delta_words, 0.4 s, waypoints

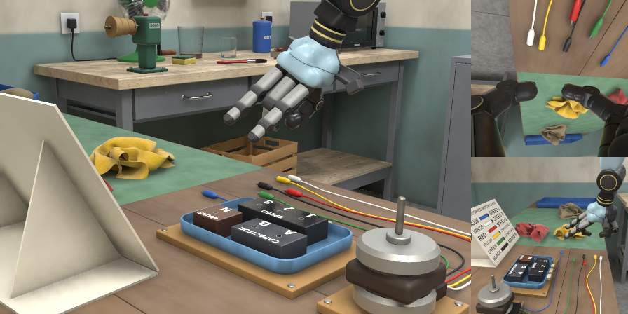R 86 223 1090, -37 90 20, -62 -8 -78, 32, tips 0 -28 157, 30 125 157, 0 27 160, -30 122 159. Base. Camera 333, 0 25 97, 100 -1 0

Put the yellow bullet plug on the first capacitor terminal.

R left 5 down 30 away 5 tipnear 2 ccw 25 tipright 1 open 1t500500500i500500500m500500500r500503497 B500500500
